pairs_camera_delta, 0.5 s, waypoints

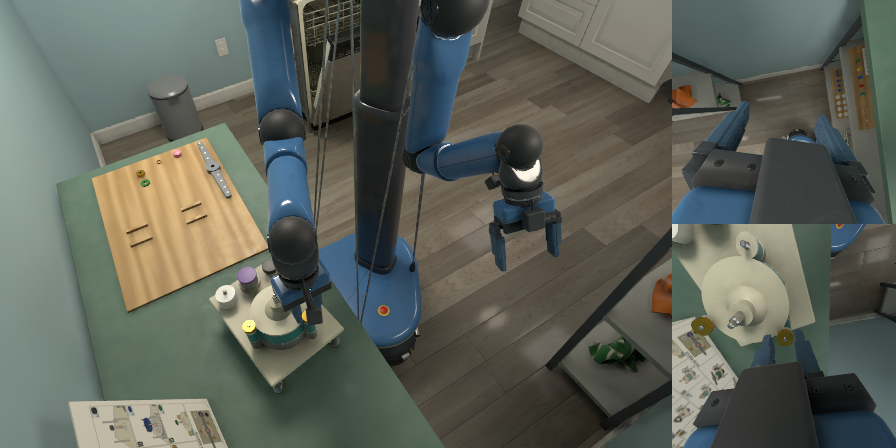R -57 167 829, 4 64 77, 87 -41 29, 31. L 371 62 825, 25 87 42, -96 26 2, 94. Base. Camera 930, -4 -63 -78

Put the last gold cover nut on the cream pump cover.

R: position x=-67 y=-68 z=+1 rotation rx=-10.9 ry=-8.9 rz=-9.1 | L: position x=+0 y=-1 z=+0 | base forward=+0 left=+0 turn_left=+0.0
